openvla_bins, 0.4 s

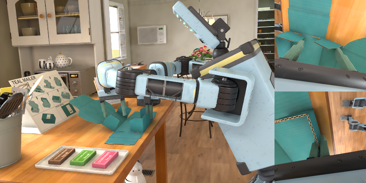R 63 128 1509, 4 99 14, 96 0 -28, 3. L -106 106 1393, 17 98 14, -94 11 32, 86. Base. Camera 1365, -5 -98 -19

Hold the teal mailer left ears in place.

128 128 128 128 128 128 0 134 127 126 128 126 127 196 128 128 128
